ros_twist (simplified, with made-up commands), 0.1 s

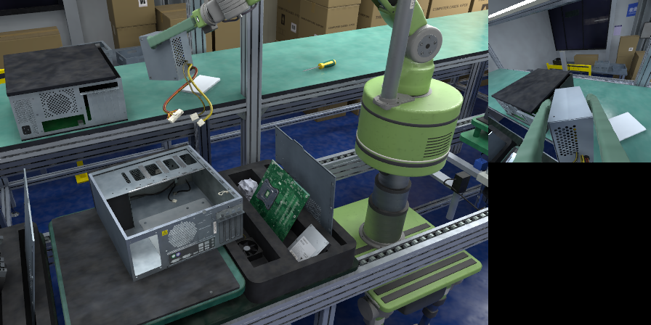R 412 788 1399, 77 42 -47, 48 -88 0, 94. Camera -1045 1199 1846, 76 -37 -53, -44 -90 0

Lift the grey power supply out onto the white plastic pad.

twist: {linear: {x: 0.144, y: -0.100, z: 0.002}, angular: {x: -0.01, y: 0.00, z: -0.74}}
gripper: {position: 0.054}
